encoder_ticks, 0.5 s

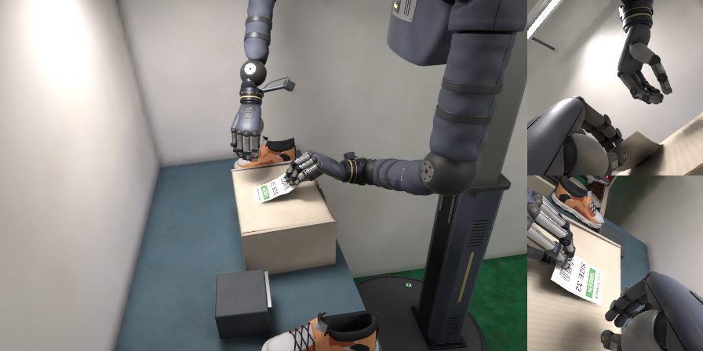R joints 94 22 -144 95 -4 2 88, 475 -61 213, 3 0 -100, 23 97 1, 10, tips 15 34 124, 21 59 125, 4 60 125, -13 60 122, -27 62 109. L joints 6 12 -83 74 -94 -90 113, 385 20 176, 89 13 -43, -44 1 -90, 0, tips 15 -42 123, 21 -53 125, 4 -53 124, -13 -49 120, -28 -51 109. Torso joints 929. Base. Camera 440 870 718, 2 -85 -53, -100 3 -8
3114,2302,413,3129,1999,2070,3048,10,15,34,124,21,59,125,4,60,125,-13,60,122,-27,62,109,2121,2182,1106,2890,983,1021,3337,0,15,-42,123,21,-53,125,4,-53,124,-13,-49,120,-28,-51,109,929,0,0,2048

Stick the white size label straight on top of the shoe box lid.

3113,2302,413,3128,1999,2071,3048,10,15,34,124,21,59,125,4,59,125,-13,61,122,-27,62,109,2119,2170,1103,2851,972,1009,3364,0,15,-50,120,20,-47,122,5,-48,122,-13,-49,120,-28,-51,109,929,0,0,2048
